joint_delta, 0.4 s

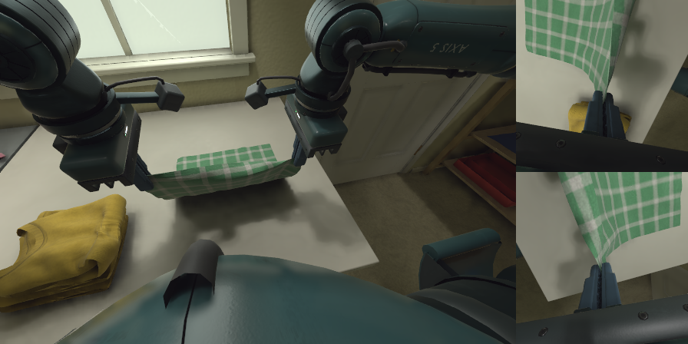R joints 108 49 -89 130 -79 93 -8, 348 -158 962, 14 0 -99, 99 -1 14, 2. L joints 102 38 -79 127 101 -99 -1, 342 110 978, 14 0 -99, -99 1 -14, 2. Torso joints 299. Base. Head -14 48. Camera 105 -19 1225, 64 -16 -75, -24 -97 0

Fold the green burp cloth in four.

R501514495574559486560501 L495506501573564519568498 T499 B500500500
